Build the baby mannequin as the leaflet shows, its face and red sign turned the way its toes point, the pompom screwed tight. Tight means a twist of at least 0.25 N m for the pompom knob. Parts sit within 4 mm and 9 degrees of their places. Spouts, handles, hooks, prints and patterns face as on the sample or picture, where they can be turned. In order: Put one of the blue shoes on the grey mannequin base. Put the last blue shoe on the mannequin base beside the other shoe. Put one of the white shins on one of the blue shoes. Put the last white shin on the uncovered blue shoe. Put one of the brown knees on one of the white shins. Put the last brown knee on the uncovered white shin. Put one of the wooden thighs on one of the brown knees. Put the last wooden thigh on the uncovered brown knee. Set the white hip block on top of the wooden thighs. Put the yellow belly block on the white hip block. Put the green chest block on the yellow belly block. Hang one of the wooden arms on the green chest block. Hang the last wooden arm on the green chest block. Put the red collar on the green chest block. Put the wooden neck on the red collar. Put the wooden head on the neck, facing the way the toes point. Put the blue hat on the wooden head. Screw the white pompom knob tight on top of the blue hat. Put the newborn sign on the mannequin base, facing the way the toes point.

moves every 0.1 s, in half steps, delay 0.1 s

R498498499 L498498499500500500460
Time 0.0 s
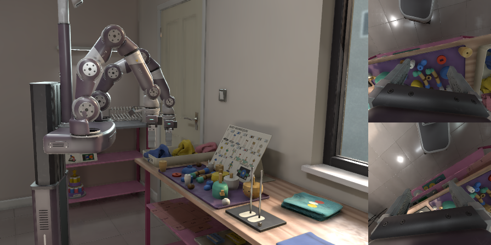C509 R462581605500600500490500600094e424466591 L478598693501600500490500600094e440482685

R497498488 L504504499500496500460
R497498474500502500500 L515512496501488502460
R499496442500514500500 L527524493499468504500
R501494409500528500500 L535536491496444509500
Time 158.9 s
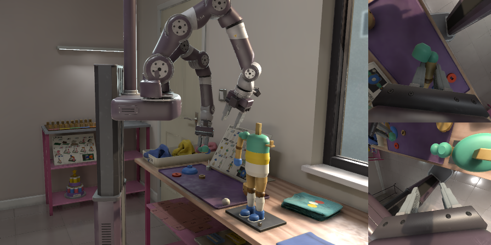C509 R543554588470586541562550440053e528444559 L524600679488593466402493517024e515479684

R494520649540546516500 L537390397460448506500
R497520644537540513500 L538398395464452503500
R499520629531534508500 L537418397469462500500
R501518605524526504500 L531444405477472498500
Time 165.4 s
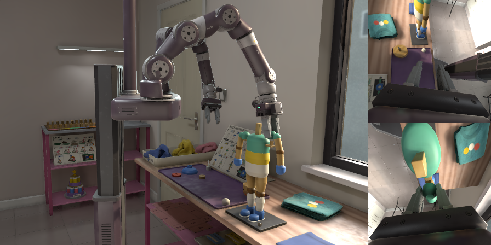C509 R582562560511598481585500552034e534451562 L535562657508576436404489476039e508456676

R498508499500502500500
R498510499500502500500
R498510499
R498510499
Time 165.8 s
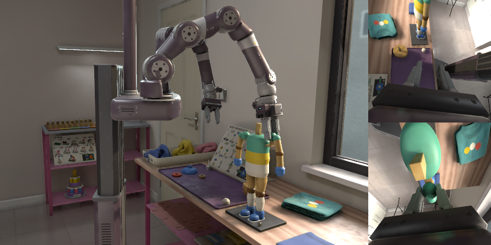C509 R582564560511598481586501551034e535453562 L535562657508576436404489476039e508456676

R498510499
R498510499
R498510499
R498510499
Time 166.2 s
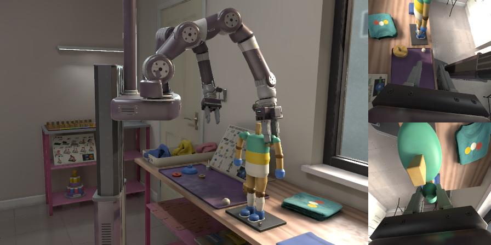C509 R582567560511598481586501551034e536454562 L535562657508576436404489476039e508456676

R498510499
R498508499
hold
hold
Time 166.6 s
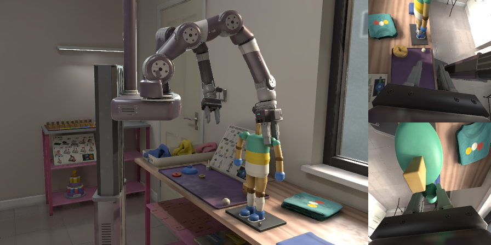C509 R582569560511598481586501551034e537456562 L535562657508576436404489476039e508456676

hold
R498500499500500500511
hold
hold
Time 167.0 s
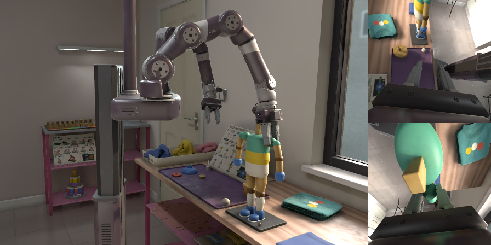C509 R582569560511598481586501551045e537456562 L535562657508576436404489476039e508456676

hold
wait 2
R498482499 L488506509500500500526
R497462497 L477518523
R492442492502502499500 L460542544504502501500
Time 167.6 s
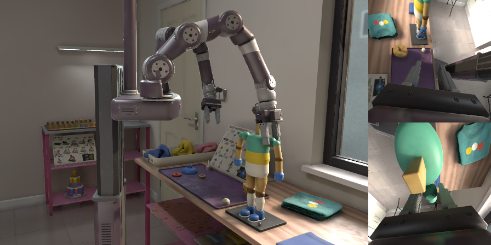C509 R582567560511598481586501551045e535453562 L534563659508576436404489476065e507457678

R483432482502506501500 L444564562508506500500
R463430454502522501500 L434586573512510499500
R441438427505540503500 L433596576516512498500
R428450407509556504500 L433604576520514499500
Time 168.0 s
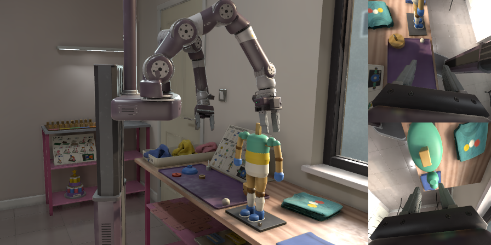C509 R577554554509598481591500542045e527442556 L523578672505579439403491480065e504469690

R425458402511564503500 L434604573522514498500
R422464399513570503500 L436608573522514496500
R423468403513572503500 L437608575522516496500
R423470403513574501500 L437608576522516496500
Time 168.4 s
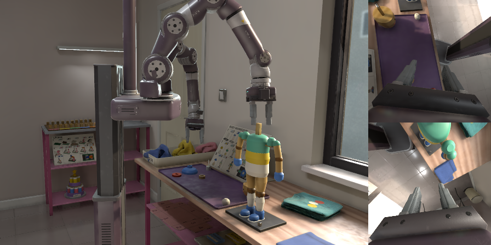C509 R563545535500599489600499497045e517434543 L510600687502586449401495488065e498486700

R425472404510574499500 L437606576522514496500
R422478401510570497500 L437604576522512496500
R422484399507564496500 L437602575520512497500
R429494405505552497500 L443590567515510496500
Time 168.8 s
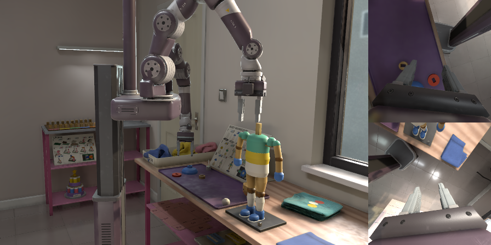C509 R548540515499600498586500449045e506429532 L497622703500592460400499497065e489505707

R442506420503538497500 L453576556512508497500
R461518446502522499500 L470554537
R478522471 L487536520
R493516487 L496518509
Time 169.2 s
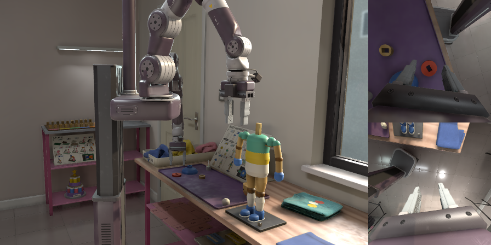C509 R537542502501600501572500431045e503430526 L488636713500594465400501501065e483518708

hold
hold
hold
hold
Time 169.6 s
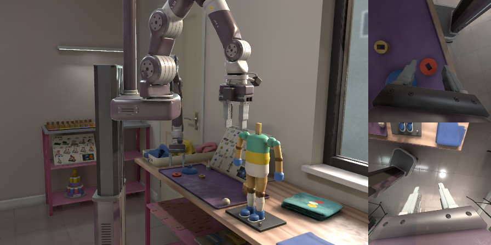C509 R537543501500600500572500431045e503430525 L488637714500594466400500502065e483519708

L499514498
L500530500502500499500
L500542500
L500544500
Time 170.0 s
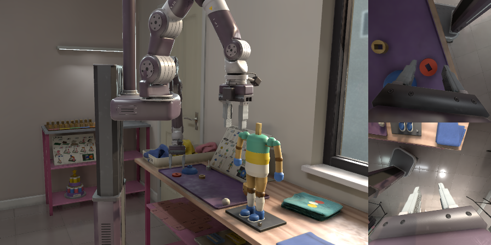C509 R537543501500600500572500431045e503430525 L488642714500594467400500502065e483525707

L499536498
L498524501
L498512499
hold
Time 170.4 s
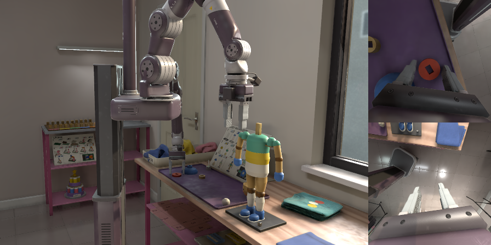C509 R537543501500600500572500431045e503430525 L488649714500594467400500502065e482531706

hold
L499498498500500500460
L500498500500500500460
L500498500500500500460
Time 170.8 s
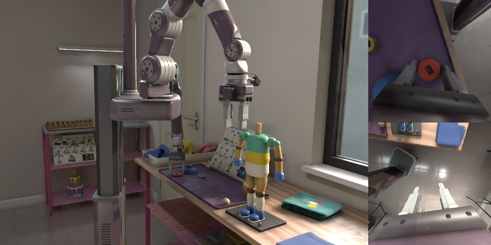C509 R537543501500600500572500431045e503430525 L488649714500594467400500502054e482531706

L499498498500502500490
L499498498500502500490
L499498498500500500490
hold
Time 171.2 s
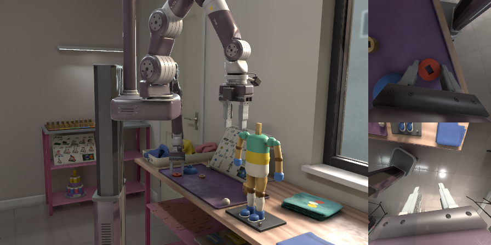C509 R537543501500600500572500431045e503430525 L488649714500594467400500502054e483531706

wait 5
L500500500
hold
hold
L500482500
L501464498
L507446488
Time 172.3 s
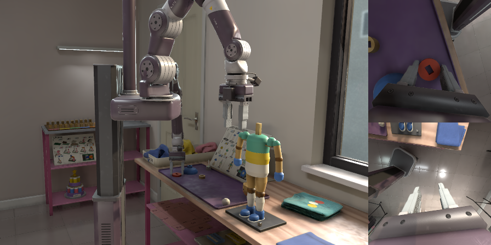C509 R537543501500600500572500431045e503430525 L488647714500594467400500502054e483527707

L515438471
L534428441
L550422414
R499500496 L558418400498502501500
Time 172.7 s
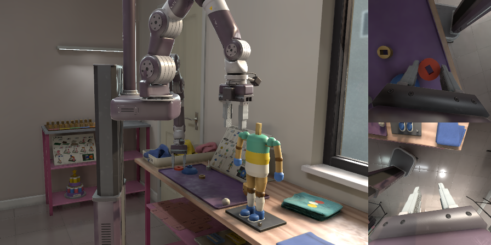C509 R537543501500600500572500431045e503430525 L494634706499595468400500502054e490510705

L560418397
L560418397498502499500
L558416398498504499500
L558414398
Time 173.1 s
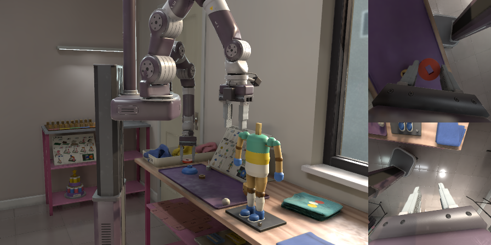C509 R537543501500600500572500431045e503430525 L507617685499595468400500504054e504492693

L558414400496502499500
L560414399496502499500
L560412399498504499500
L558412400497504497500
